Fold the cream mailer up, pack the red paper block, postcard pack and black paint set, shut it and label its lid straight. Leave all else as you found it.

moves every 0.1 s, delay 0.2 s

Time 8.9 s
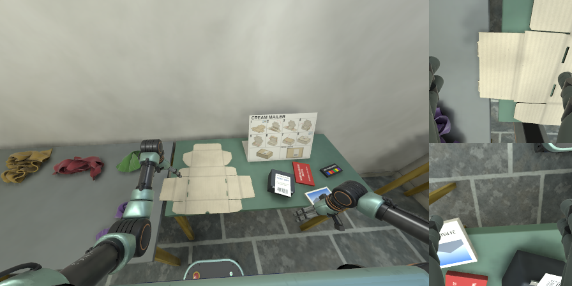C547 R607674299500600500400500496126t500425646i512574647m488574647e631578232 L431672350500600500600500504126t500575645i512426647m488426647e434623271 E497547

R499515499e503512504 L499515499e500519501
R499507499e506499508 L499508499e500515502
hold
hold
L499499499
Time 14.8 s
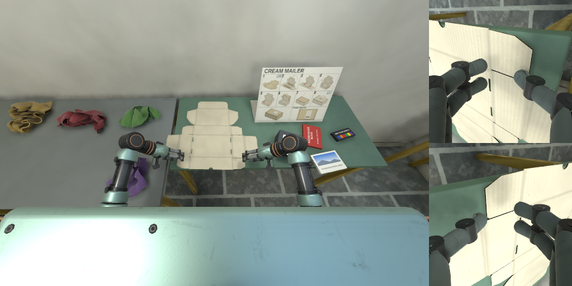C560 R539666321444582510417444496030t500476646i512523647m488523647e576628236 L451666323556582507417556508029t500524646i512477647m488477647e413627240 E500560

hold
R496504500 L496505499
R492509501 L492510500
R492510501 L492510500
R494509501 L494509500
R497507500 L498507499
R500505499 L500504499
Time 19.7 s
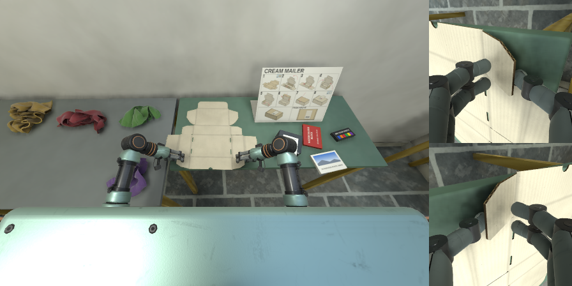C560 R531670322444582510417444496021t500480646i512519647m488519647e565630236 L451670324556582507417556508021t500521645i512482647m488482647e415627240 E500560

Rt500506500i500495500m500495500 Lt500495500i500506500m500506500
Rt500506500i500495500m500495500 Lt500495500i500506500m500506500
Rt500501500i500495500m500495500 Lt500495500i500506500m500506500
Ri500495500m500495500 Lt500499500i500503500m500503500
Ri500499500m500495500 Lt500496498i500504498m500503498
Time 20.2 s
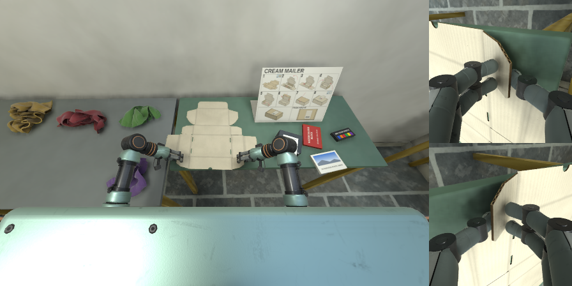C560 R532670322444582510417444496006t500489646i512512647m488512647e565630236 L451670324556582507417556508007t500514645i512490647m488490647e415627240 E500560

Rt500502499i500499499m500497500 Lt500492496i500507496m500505497
Rt500507497i500496498m500498498 Lt500489495i500508495m500507496
Rt500511495i500493497m500495497 Li500508496m500506497
R500498499t500512494i500491496m500493496 L501498499i500509496
R496492500502500499500t500511496 L505493499502500501500
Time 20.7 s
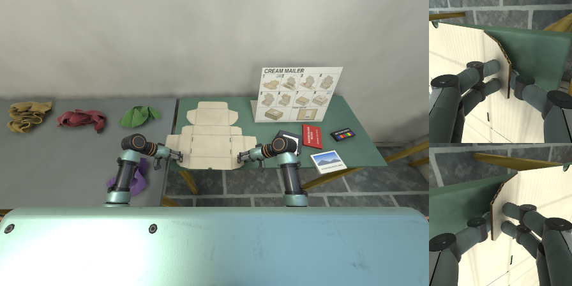C560 R531670322444582510417444496003t500488646i512510647m488507647e565630236 L451670324556582507417556508002t500512645i512492647m488494646e415627240 E500560

R490486500504500498500t500510496 L511487500504500502500
R485486499505500498500i500491497m500493497 L515486499506500502500m500506498
R482489499506501498500t500508497m500492497 L518489498507500502500
R480492499507501498500 L521493497507500502500
R481495498507500497500 L519496498506500502500
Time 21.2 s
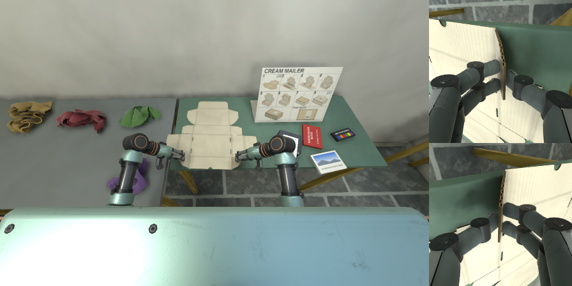C560 R528666322446583514416447494000t500492644i512509646m488507646e559630235 L455666324554583512416554511000t500510644i512493646m488494646e419628238 E500560

R488497499 L512498498504500501500t500495499m500507497
R496499499502500500500t500506497i500491496m500490495
Lm500509496
L501500500500500500500
hold
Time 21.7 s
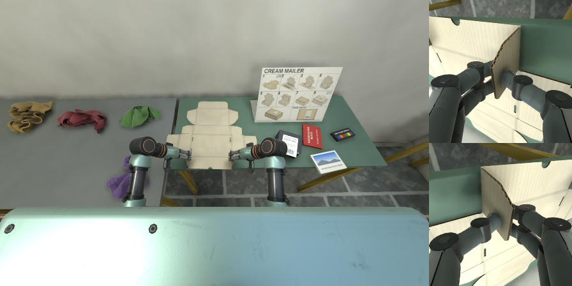C560 R520664322449583522414450490000t500493644i512509647m488508647e546630231 L463664324552583519415550515000t500509643i512493646m488493647e429630234 E500560

hold
R498497499501499502500t500505499i500493497m500492496 L500501499
R497496498501499504500t500502500i500498499m500497499
R497495497502499506500t500499500i500501500m500501500 L499501499
R496496498502499506500t500498500i500502500m500502500 L499501499
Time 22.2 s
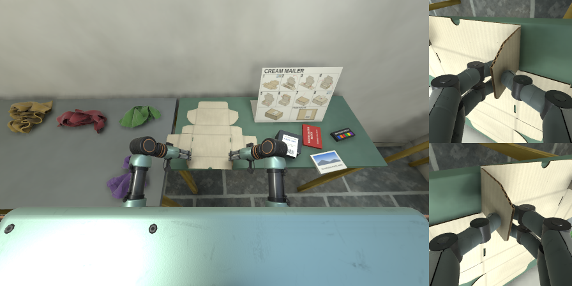C560 R520664322448583522414450489000t500492644i512509647m488508647e547630231 L463664324552583519415550515000t500509643i512493646m488493647e429630234 E500560

R496496497502498505500t500496500i500503500m500503499 L499501499t500496499m500510495
R495496497503498505500t500496500i500504499m500503499 L499501499
R489499497506498506500t500486500i500512499m500513498
R481503497510498507500t500485501m500515499
R477509497512497508500t500485500i500508500m500510499
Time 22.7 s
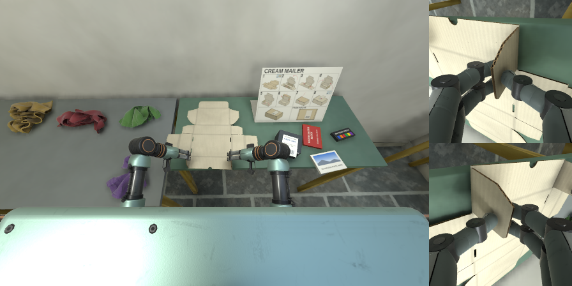C560 R518662321440576524420442485008t500487645i512513647m488512647e550630229 L462664324552583519415550515000t500509643i512493646m488493647e428630234 E500560

R478513497512496508500t500490500m500503500
R483516497509497507500
R490515498505498505500
R496510499502499503500t500500501
Rt500501501
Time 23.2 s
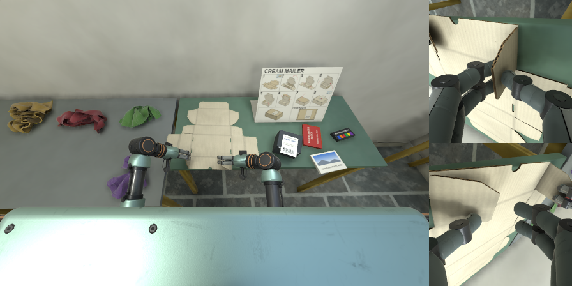C560 R507667321429562534429436469037t500469645i512523646m488524646e545628222 L462664324552583519415550515000t500509643i512493646m488493647e428630235 E500560

Rt500500502
hold
Rt500499502
hold
Lt500498500i500506498m500507497
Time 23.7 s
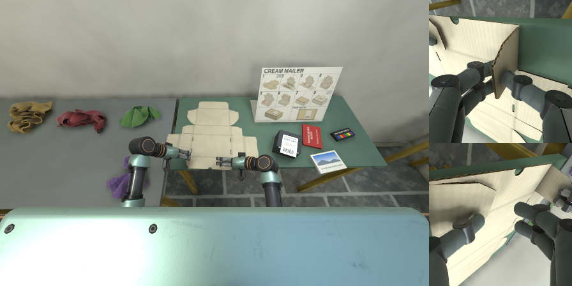C560 R506669321427560535431435467032t500474645i512523646m488523646e546628221 L462664324552583519415550515000t500509643i512493646m488493647e428630235 E500560

Rt500498501 L502499499501501497500t500499500i500501499m500502499
L504497498501502495500t500501500i500499500m500499500
L504496498501502495500t500502500i500498500m500498500
L505495499502502495500t500504500i500497500m500497500
Rt500497501 L505494498502502494500t500505500i500493500m500493500
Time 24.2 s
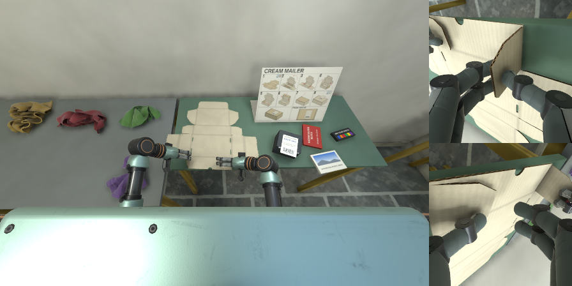C560 R506669321427560535431435467030t500476645i512523646m488523646e546628221 L463663324556581519417554517002t500510644i512491647m488492648e426630234 E500560

L507495498503502494500t500514500i500487500m500485499
Rt500496501 L513499497507502494500t500515500m500487499
L520504496510502493500t500514500m500492499
L523510495512503492500t500510501m500497500
L522515496511503492500
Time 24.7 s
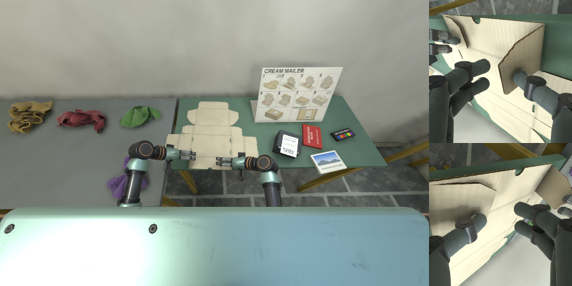C560 R506669321427559534431435467030t500476645i512523646m488523646e546628221 L468662323565572523425561525029t500526644i512479647m488479647e425629231 E500560

Rt500496501 L516517497508502494500i500499500
L509514498t500500501
Rt500495501 L505508499501501499500t500499501
Lt500500501
Lt500501501
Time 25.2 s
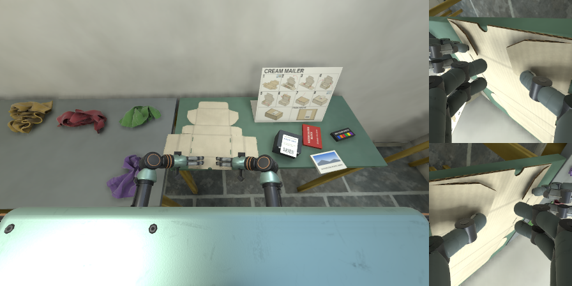C560 R506669321427559535431435467031t500475645i512523646m488523646e546628222 L477668322573561530432563537035t500530645i512477647m488477647e432629225 E500560

Lt500501502
hold
R502498499498500499500 L500499499498500501500
R506487499495502497500 L495488500495499502500
R512478500494504495500 L488479501494497504500
R519479501495506493500 L479479502495496506500t500501500
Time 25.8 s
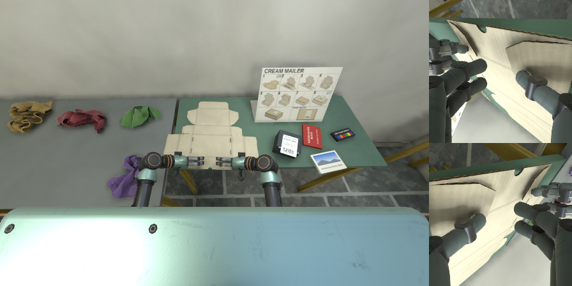C560 R506669321428560534431435467032t500474646i512523646m488523646e546628222 L477668322573562530432563537032t500526646i512477647m488477647e433629225 E500560

R522487501500507492500t500502499 L476487502500494507500
R517496499511507495500t500504499 L483496500511493504500t500498499
R512502498520507498500t500504499 L490502498520493502500t500497499
R509504497523507499500t500503500 L492504497524494501500t500497499
R508504497524507498500 L492504498524493501500t500497500
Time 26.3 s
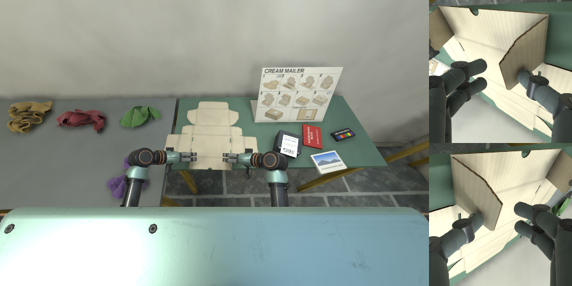C560 R515661321439567542421443476033t500473646i512523646m488523646e547627217 L467661323564568537423556530034t500528646i512477647m488477647e425628222 E500560

R508505499524507498500 L492505500524493501500t500498500
R508506500523506499500 L493505501523493500500
R508506500521506499500 L493506500521494500500
R508505499519506498500 L494505500519494501500
R506503499513504499500 L495503500513495501500
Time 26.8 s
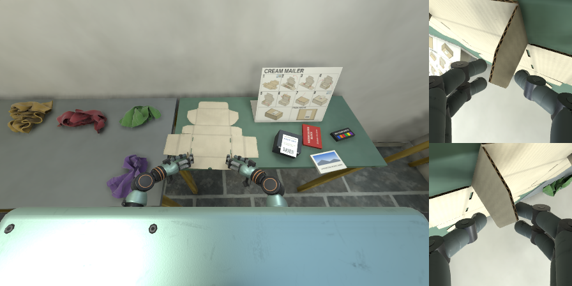C560 R520663322447543574416459464030t500476646i512523646m488523646e547621201 L463663324557544569418539542030t500524646i512477647m488477647e425622206 E500560

L498501500506498501500
hold
hold
hold
hold
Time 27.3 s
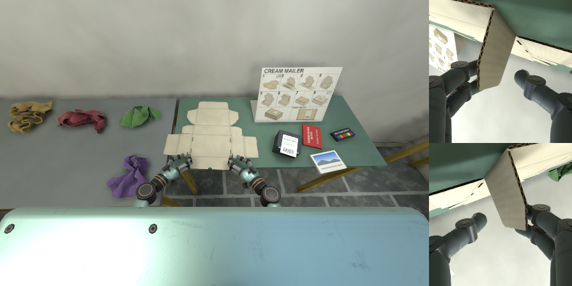C560 R522665321453528583413468462030t500476646i512523646m488524646e548620199 L460665324552530580415530544030t500524646i512477647m488477647e428621202 E500560

hold
R500499501 L501499500
hold
R500500500
hold
L500500500
Rt500505500i500496501m500496501 Lt500495500i500505500m500505500
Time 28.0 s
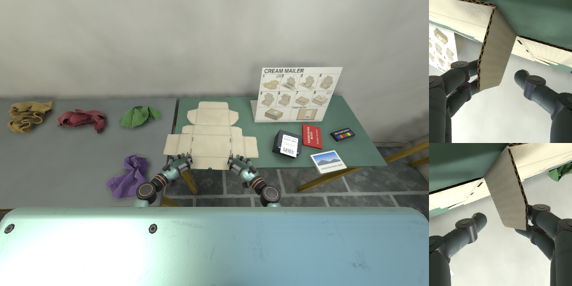C560 R522665322452528583413468462030t500476646i512523646m488524646e548620199 L461665324552530580415530544030t500524646i512477647m488477647e428621202 E500560

hold
Rt500505500i500495500m500496500 Lt500495500i500505500m500505500
Rt500505500i500494500m500494500 Lt500495500i500505500m500505500
Rt500505500i500494500m500494500 Lt500495500i500505500m500505500
Rt500505500i500494500m500495500 Lt500495500i500505500m500505500
Rt500505500i500494500m500494500 Lt500495500i500505500m500505500
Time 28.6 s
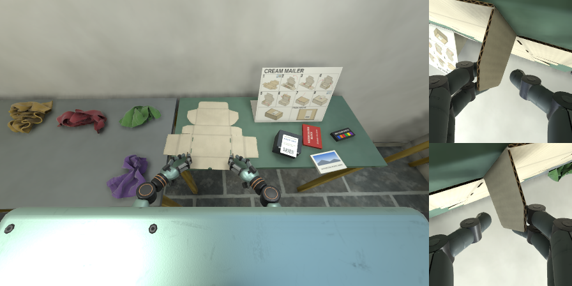C560 R522665322453529583413468462020t500482646i512518647m488519647e548620199 L461665324552530580415530544019t500519646i512482647m488483647e428621202 E500560

Rt500505500i500494500m500494500 Lt500495500i500505500m500505500
Rt500505500i500494500m500494500 Lt500495500i500505500m500505500
Rt500505500i500494500m500494500 Lt500495500i500505500m500505500
Rt500503500i500494500m500494500 Lt500495500i500506500m500506500
Rt500506497i500494497m500495498 Lt500498499i500502499m500502499
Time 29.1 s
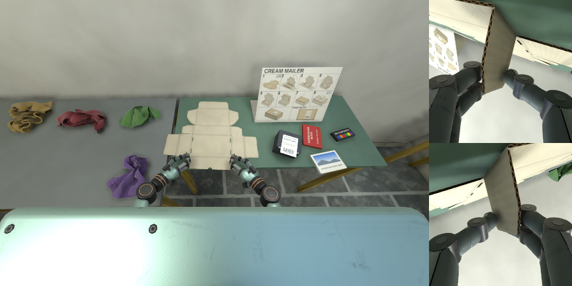C560 R522665322452529583413468462004t500489646i512510647m488511647e548620199 L461665324552530580415530544004t500511646i512490647m488490647e428621202 E500560

Rt500516492i500487493m500488494 Lt500488494i500509496m500509496
Rt500524485i500481489m500483490 Lt500479488i500515492m500516492
R500499501498500500500t500524485i500481489m500482490 L501499500498500500500t500476485i500519490m500519490
R499498502492499500500t500524486i500480489m500482490 L501497502491501500500t500477486
R499496503486499500500t500523487 L500496504486502500500t500477487i500519490m500519490
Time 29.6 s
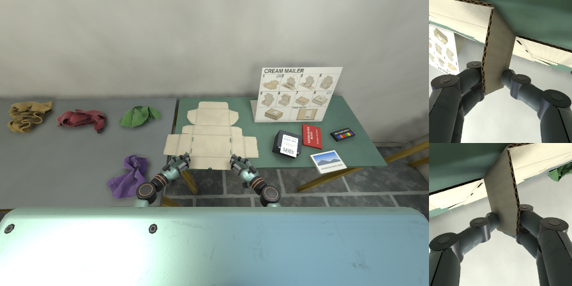C560 R522665322453529583413468462000t500492645i512507647m488507647e548620199 L461665324552530580415530544000t500508645i512492647m488492647e428621202 E500560

R499496505483498501500i500480490m500481490 L499496505483501500500
R499497506480498501500 L499496506480501500500
R500498507479499501500 L500497507479501501500
R501498509479500501500 L500498509479501501500
R501498510479499501500 L500498510479500500500
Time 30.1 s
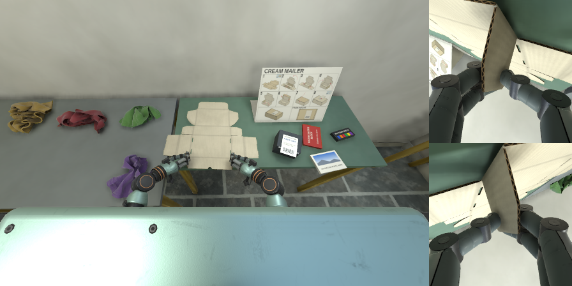C560 R522664324451548572414458469000t500493644i512507647m488508646e547622203 L461664326553550569416540536000t500507644i512493646m488492646e425623208 E500560

R501498510479499501500 L500498510479500500500
R500499510480500501500 L501498510479500500500
R500499510480500501500 L501499510479501501500
R500500511479499501500 L501500511480501501500
R500501512479499500500 L502501511480500501500
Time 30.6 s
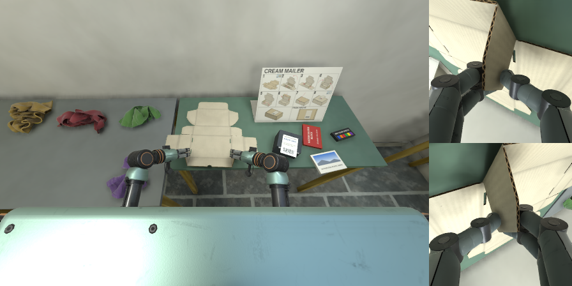C560 R522663328450571549415448487000t500493644i512507647m488507646e548628220 L460663331552573545415549519000t500507644i512492647m488492646e425629226 E500560

R500501512480499499500 L502502511479500502500
R499501511480498499500 L502502511479501503500
R498503512480497498500 L502503512480502504500
R498505512481497496500 L503505512481503506500
R497507513481496495500 L504508513481504506500i500520489
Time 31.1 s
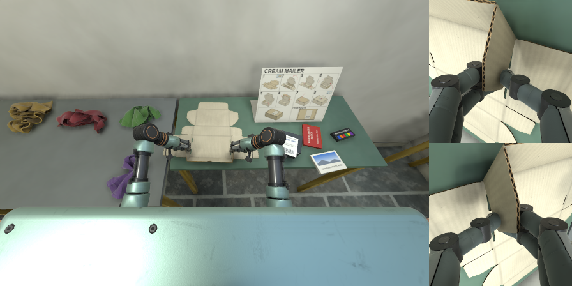C560 R522664334450584518415448507000t500493644i512507647m488507646e550630245 L461664337549586514413549500000t500507644i512492647m488492646e431629251 E500560

R497509513481496495500t500522488i500479489 L504510513482504506500
R498511512482497496500 L503512512483503505500
R499514511483499498500 L502515511483502503500
R500512508487500499500 L500513507487500502500
R501506503 L500507503
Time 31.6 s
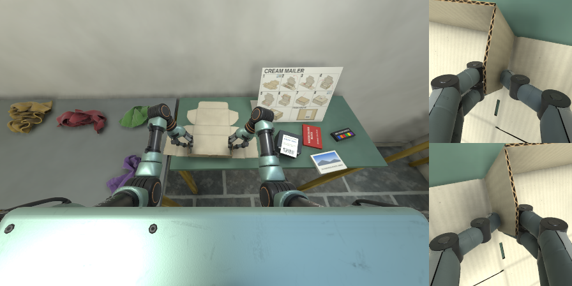C560 R521669340457588483410459518000t500492644i512507647m488507646e548622271 L462669343539590480408538490000t500507644i512493646m488492646e438621275 E500560

L500504500499500500500
R500501498 L500502498501500500500t500479488i500520490m500520490
hold
hold
R500499497503500501500 L500500497504500499500
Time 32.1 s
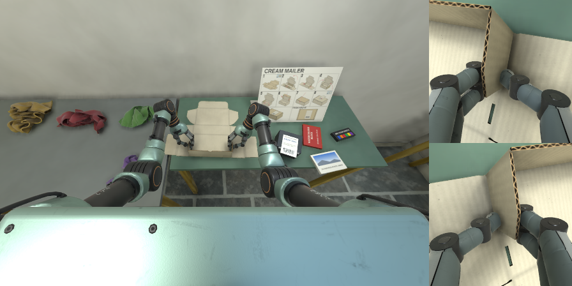C560 R521672343457586472410463523000t500493644i512507647m488507646e549618279 L463672345537587468407535486000t500507644i512492646m488492646e439616284 E500560

R500494493508500501500 L500495493508500499500
R500490490512500500500 L499491490511500499500
R499488489513500500500 L499490489512500499500
R499490491510500501500 L500492491510500499500
L500496495
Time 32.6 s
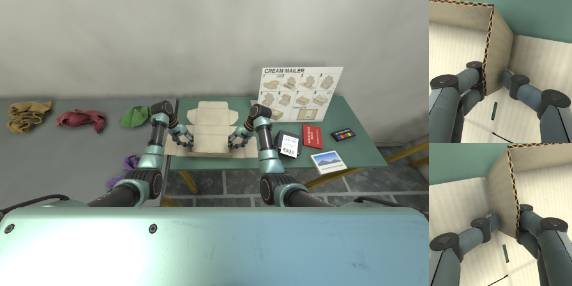C560 R521670340457588481410460519000t500493644i512507647m488507646e548622272 L462669343538589476407536490000t500507644i512492646m488492647e439620277 E500560

hold
hold
hold
hold
hold
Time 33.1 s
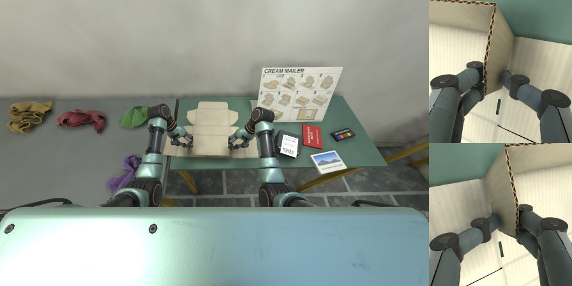C560 R521668339457589488410458515000t500493644i512507647m488507646e547624266 L462668341539591484408538493000t500507644i512492646m488492646e439623271 E500560

R500498497 L500499498
L500499498
hold
hold
Rt500516491i500483491m500485493 L500499499t500484492i500515493m500516492
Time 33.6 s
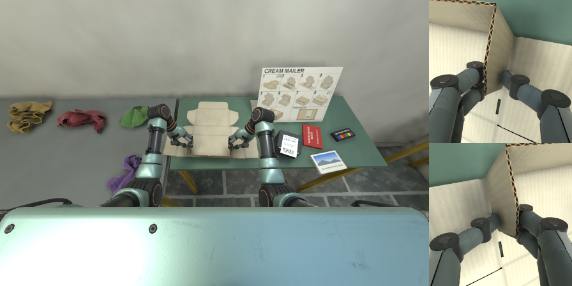C560 R521667339457589489410458515000t500493644i512507647m488507646e547624266 L462667341539591484408538493000t500507644i512492646m488492646e439623271 E500560

R501498499t500506498i500494498m500495498 Lt500494498i500505498m500506498
Rt500499500i500501500m500501500 L500498499t500501500i500499500m500499500
Rt500498500i500502500m500502500 Lt500502500i500498500m500498500
Rt500497500i500503500m500503500 Lt500503499i500497499m500497499
R501496499t500496499i500504499m500504499 L499497500t500504500i500496500m500496500
R506488501t500487500i500513499m500512500 L495488501t500514500i500488500m500488500
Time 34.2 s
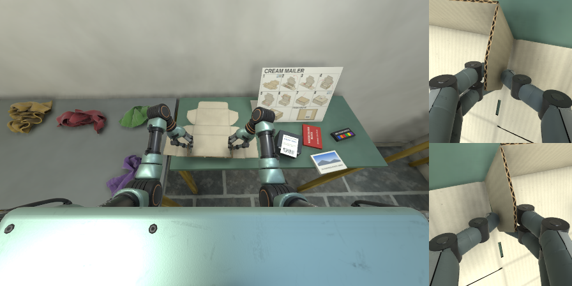C560 R521667339456589488410458515002t500490645i512509648m488510647e547624266 L462667341539591484408538493002t500509645i512490647m488490647e438623271 E500560

R510478503i500513499m500512500 L490478503t500513501m500488500
R514472506501499500500t500491501 L487471507502500499500i500491500
R516474512502499501500 L487473512503501497500
R514490526506497504500 L488490527506503494500t500502500
R511509540511496507500t500499500 L491509541509504491500
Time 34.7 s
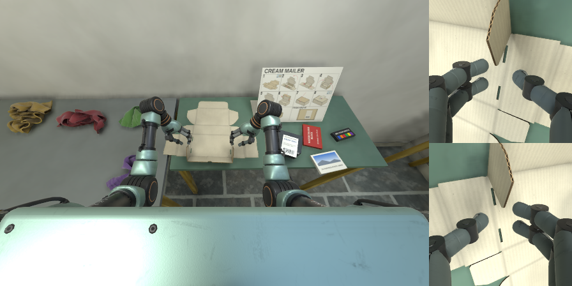C560 R526657341456589489410458514027t500477645i512522646m488522646e551623269 L458657344540591486408539494027t500523645i512478647m488478646e435622274 E500560

R513517547513497508500 L490517547511503491500
R516517546513499507500 L487517546513501491500
R516513537512501505500 L486514538512499493500
R514509527510501503500 L486510528510498495500
R509504514507501501500 L491504515507499498500
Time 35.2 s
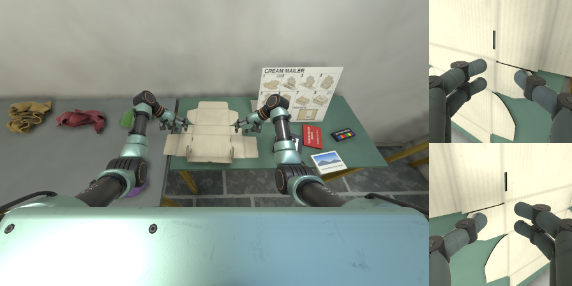C560 R534663363446584504416446501030t500476645i512523646m488523646e561617280 L452663367554584499416553507030t500524645i512477647m488477646e427613286 E500560

hold
R501500499 L500499499501499500500
R500500499500500500500
hold
hold
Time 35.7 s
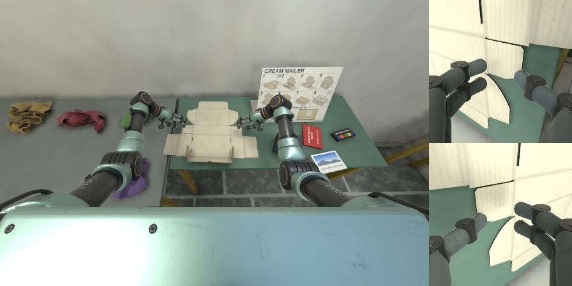C560 R537665370445583511417445497030t500476645i512523646m488523646e564615283 L449665373556582507417556509030t500524645i512477647m488477646e424609290 E500560

hold
hold
R500505499 L501505499
R499511499 L501512500
R499514500 L500514500
R499513500 L500513499
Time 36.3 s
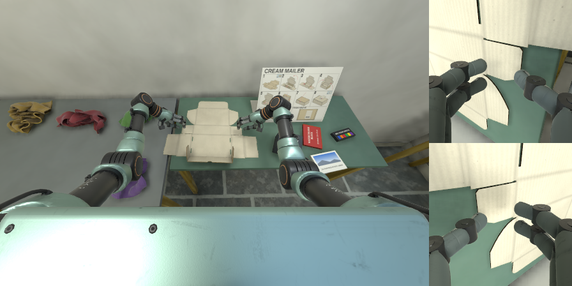C560 R537667370445583511417445497030t500476645i512523646m488523646e564614284 L449667373556582507417556509030t500524645i512477647m488477646e424609290 E500560

R496507499 L504507499
R493501499 L508501499
R492499499 L509499498
R492497499 L508498498
R492491499 L507492498
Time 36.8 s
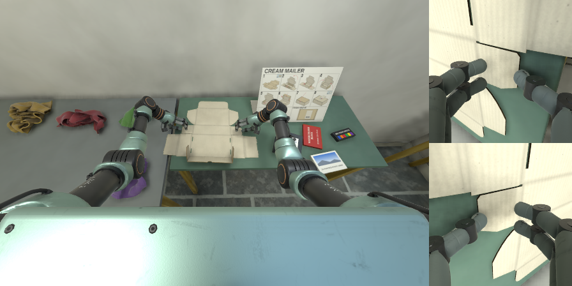C560 R535671370445583511417445497030t500476645i512523646m488523646e563614284 L451671374556582507417556509030t500524645i512477647m488477646e426608291 E500560

R493485499 L507485499
R491479499t500505499 L509479499t500495500
R488475499t500507499 L512475498t500493499
R483475499t500509499 L517475497t500492499
R482478499t500510498 L519478497t500490498
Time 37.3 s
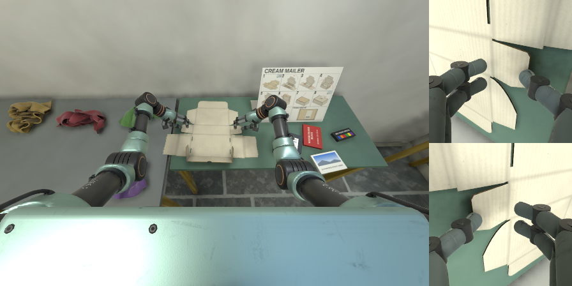C560 R532664370446583511416446498036t500470646i512523646m488523646e561615283 L454665374555583507417554509036t500530647i512477647m488477646e427610290 E500560

R491481498t500509498 L510481498499501498500t500490498
R505486499t500505499 L495486499
R517495499t500498500 L483495500t500501500
R521507498500500501500t500496501 L479507499t500504501
R522520497 L478520499
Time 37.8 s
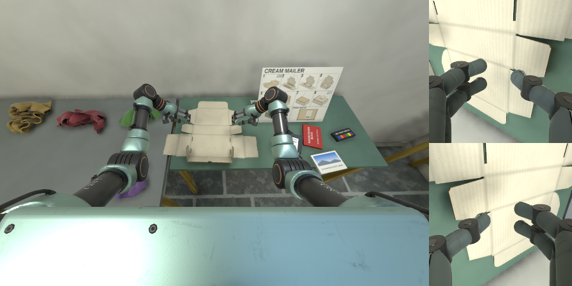C560 R529655370445583511417445498026t500480644i512523646m488523646e559614284 L456655373556582506417556510026t500520645i512477647m488477646e428610290 E500560

R519529498 L482529500
R511531499 L490530500
R503525500 L497525500
R499514500 L500514499
R499504499 L501504498
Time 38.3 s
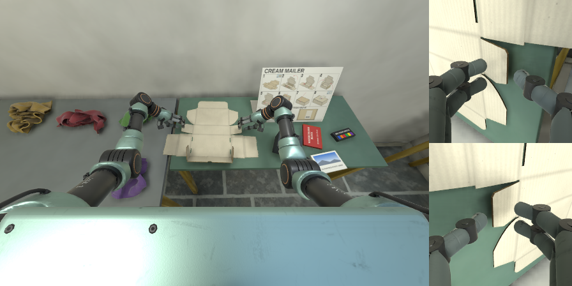C560 R538668370444582511417444498029t500476645i512523646m488523646e565614284 L447668374557582506418556509030t500524646i512477647m488477646e423608291 E500560

hold
hold
hold
hold
R500499500
R500498501 L500498500
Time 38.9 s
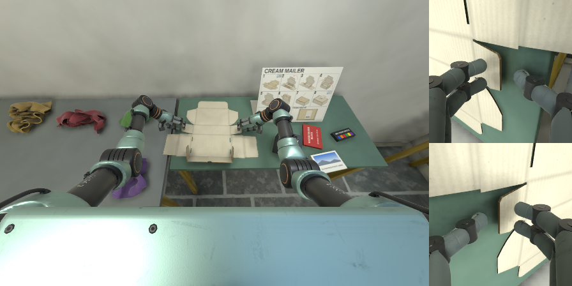C560 R538670370444582511417444498029t500476645i512523646m488523646e565614284 L448670374557582506418556510030t500524646i512477647m488477646e424607292 E500560

hold
R500499499
hold
hold
R490499499 L510499498
R482499500 L517499498
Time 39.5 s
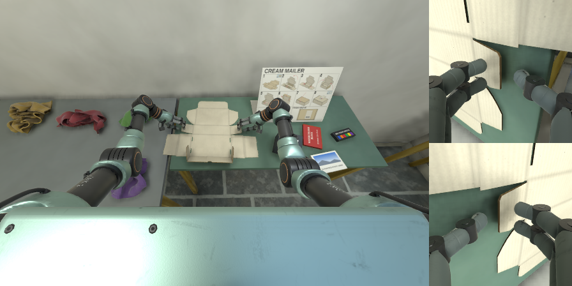C560 R538670370444582511417444498029t500476645i512523646m488523646e565613285 L448670374557582506418556509030t500524646i512477647m488477646e424607292 E500560

R486499500 L513499498
hold
hold
hold
Rt500505500i500495500m500495500 Lt500495500i500505500m500505500
hold
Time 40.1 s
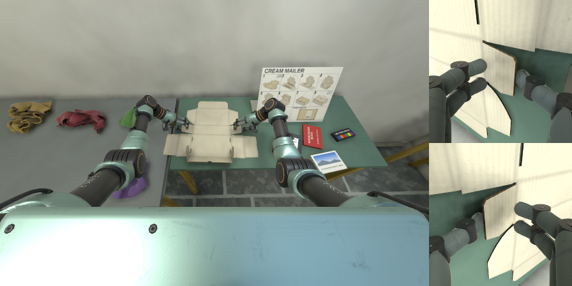C560 R533670371444582511417444498030t500476645i512523646m488523646e561614285 L452670374557582506418556509030t500524646i512477647m488477646e426608292 E500560

Rt500505500 Lt500495500i500505500
Rt500505500i500495500m500495500 Lt500494500i500505500m500505500
Rt500505500i500496500m500495500 Lt500495500i500505500m500505500
Rt500505500i500495500m500495500 Lt500494500i500505500
Rt500505500i500495500m500495500 Lt500494500i500505500m500505500
